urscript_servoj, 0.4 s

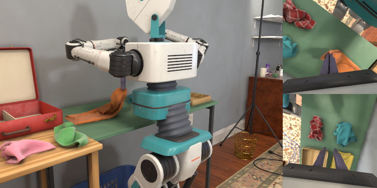R joints 110 65 -86 94 -80 112 -60, 436 -389 243, 0 0 -100, 100 1 0, 33. L joints 98 10 -83 101 -80 97 -46, 366 -20 164, 0 0 -100, -68 74 0, 3. Torso joints 311. Base. Camera -755 853 421, 73 -66 -20, -67 -74 0
servoj([1.9165, 1.1382, -1.4930, 1.6400, -1.3924, 1.9514, -1.0401]) # right
rq_move(189) # right
servoj([1.7155, 0.1819, -1.4437, 1.7633, -1.4023, 1.6923, -0.7976]) # left
rq_move(250) # left
set_torso([0.311])
set_base([0.000, 0.000, 0.0000])

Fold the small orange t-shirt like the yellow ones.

servoj([1.6761, 0.0803, -1.4744, 1.6728, -1.4624, 1.6596, -1.0187]) # left
